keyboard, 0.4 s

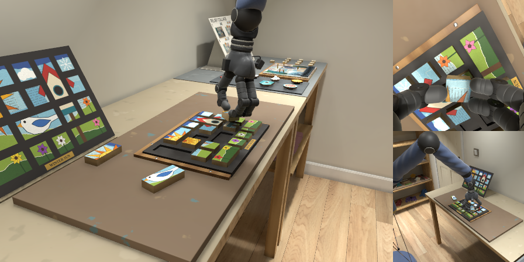R 107 317 925, -9 100 -2, 46 2 -89, 29, tips 0 -27 158, 15 25 160, -15 25 160. Base. Camera 1190, 1 38 93, 100 -3 0

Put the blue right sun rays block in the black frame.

> a65 f1 s63 i2 q27 j4 x15
